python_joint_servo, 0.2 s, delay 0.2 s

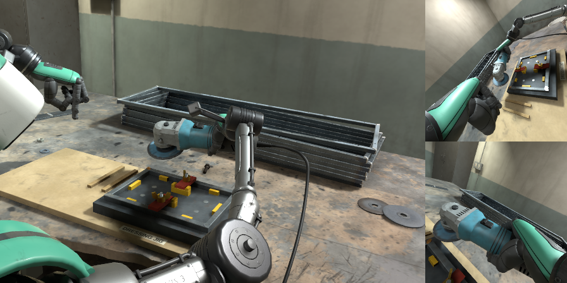R joints 99 15 -51 60 71 -51 4, 783 27 131, 17 43 -89, 80 47 38, 21, tips 20 28 122, 20 70 123, 4 58 122, -12 64 120, -27 69 109. L joints 138 82 -88 111 107 -63 -4, 561 278 204, 19 -14 -97, -79 56 -24, 0, tips 21 -44 80, 18 -45 124, 6 -44 74, -10 -40 66, -23 -38 60. Torso joints 74. Base. Camera 6 -509 500, 77 53 -35, 59 -80 7
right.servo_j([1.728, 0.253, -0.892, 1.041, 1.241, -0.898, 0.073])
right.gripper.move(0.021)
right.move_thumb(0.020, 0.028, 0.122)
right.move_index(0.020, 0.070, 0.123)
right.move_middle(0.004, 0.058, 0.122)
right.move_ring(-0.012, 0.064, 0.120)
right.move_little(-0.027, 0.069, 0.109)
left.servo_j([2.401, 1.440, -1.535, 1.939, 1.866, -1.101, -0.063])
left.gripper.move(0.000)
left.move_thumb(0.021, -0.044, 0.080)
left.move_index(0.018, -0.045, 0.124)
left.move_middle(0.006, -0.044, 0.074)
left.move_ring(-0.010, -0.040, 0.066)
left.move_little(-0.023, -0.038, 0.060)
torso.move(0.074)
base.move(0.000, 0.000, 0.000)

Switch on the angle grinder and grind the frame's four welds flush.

right.servo_j([1.726, 0.259, -0.880, 1.047, 1.261, -0.902, 0.076])
right.gripper.move(0.006)
right.move_thumb(0.021, 0.063, 0.106)
right.move_index(0.020, 0.051, 0.119)
right.move_middle(0.004, 0.058, 0.121)
right.move_little(-0.028, 0.067, 0.109)
left.servo_j([2.402, 1.444, -1.534, 1.946, 1.865, -1.101, -0.062])
left.move_index(0.017, -0.047, 0.124)
left.move_ring(-0.010, -0.040, 0.067)
